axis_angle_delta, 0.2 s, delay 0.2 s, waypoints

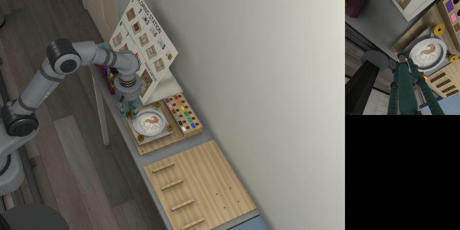R 602 76 920, 0 0 -100, 100 1 0, 33. Base. Camera 299 -895 2295, 27 53 -81, 91 -41 4

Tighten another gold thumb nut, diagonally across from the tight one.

position: -0.1 0.0 0.0; rotation: 0.00 -0.01 1.00 18.1; gripper: 0.0
base: 0.0 -0.1 0.0
